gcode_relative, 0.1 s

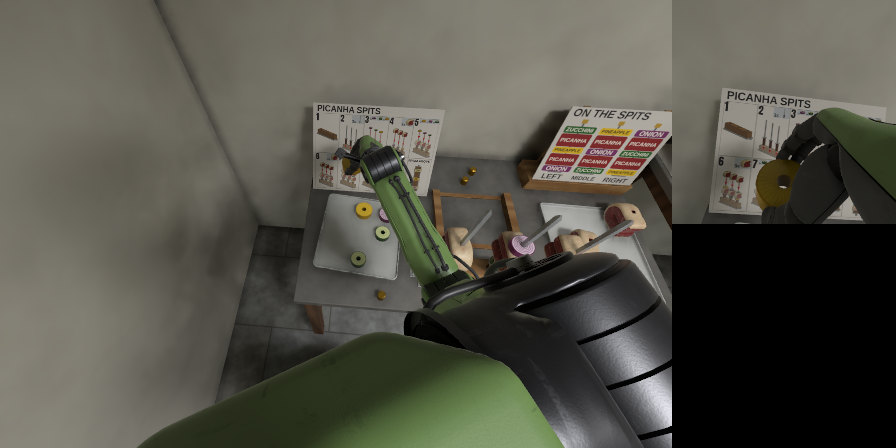R 591 -283 282, 38 24 -89, 71 -70 11, 48, tips 15 16 124, 24 79 125, 7 80 125, -10 42 56. Base. Camera 111 -27 894, 46 -20 -87, -40 -92 0

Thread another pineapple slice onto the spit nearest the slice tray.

G91 G1 X-10.5 Y0.1 Z26.7 A-0.7 B-0.5 C-0.5 S33.3
